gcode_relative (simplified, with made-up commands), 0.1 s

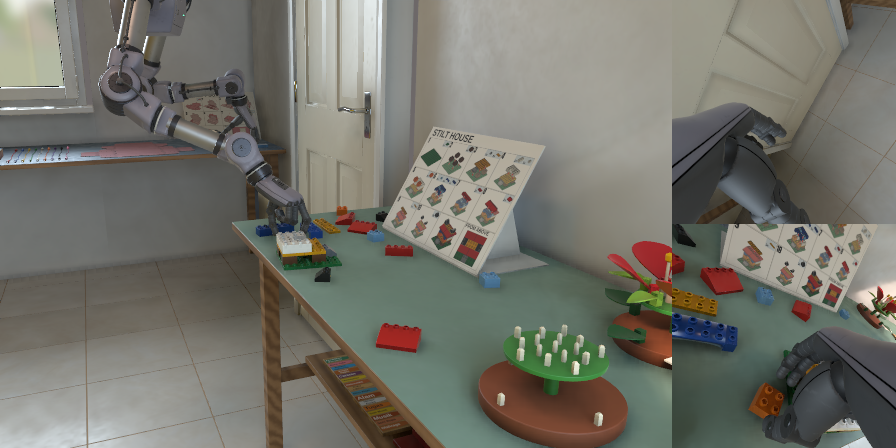R 358 -509 40, -1 1 -100, 94 -34 -1, 44, tips 15 18 124, 23 76 125, 5 76 126, -11 40 66, -27 38 60. L 218 359 152, -47 26 -85, -88 -3 48, 96, tips 15 12 123, 26 -105 124, 5 -106 125, -16 -106 122, -39 -101 104. Base. Camera 297 -1880 428, 12 96 -26, 99 -13 0

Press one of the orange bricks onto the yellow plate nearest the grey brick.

T1 G91 G1 X0.1 Y0.8 Z-6.5 A0.0 B0.0 C0.0 S44.3
